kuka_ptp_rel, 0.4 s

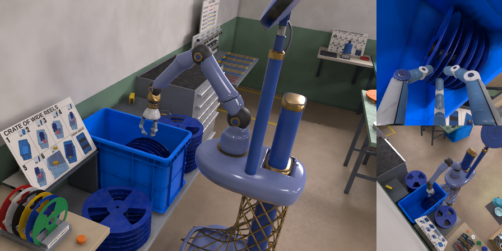R joints 4 35 1 106 12 40 -102, 518 4 379, 1 13 -99, 0 99 13, 24, tips 0 -23 146, 16 10 146, -16 10 146. Torso joints 591. Base. Camera -183 1425 1293, 29 -83 -47, -92 -37 10

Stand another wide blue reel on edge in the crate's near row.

PTP_REL {A1 -22.80, A2 -10.08, A3 -4.12, A4 8.29, A5 -20.16, A6 0.38, A7 17.26}
GRIP(30.3)
SET_thumb({thumb_x 0.0, thumb_y 3.9, thumb_z 0.9})
